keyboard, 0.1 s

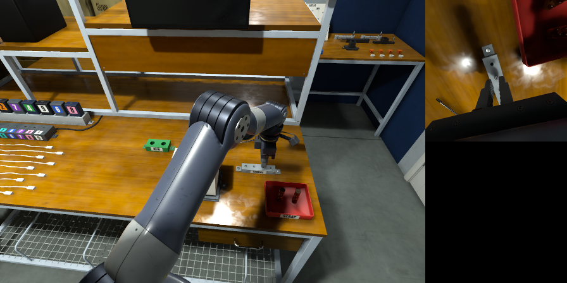R 176 656 585, -1 100 -1, -12 -1 -99, 15. Base. Camera 710, -2 68 73, 100 3 0

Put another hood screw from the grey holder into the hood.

> f6 s1
